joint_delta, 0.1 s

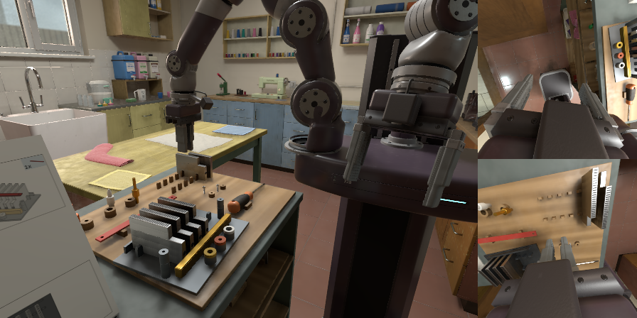R joints 83 14 17 111 0 36 7, 101 -536 149, 1 -2 -100, -100 1 -1, 16. L joints -50 -2 12 128 -17 28 41, 288 -39 214, 27 -11 -96, -40 -92 0, 94. Torso joints 731. Base. Camera 678 -71 365, -84 -43 -33, -46 89 1

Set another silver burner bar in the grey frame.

R569553491440490521445500 L500500500500498501502500 B500500500
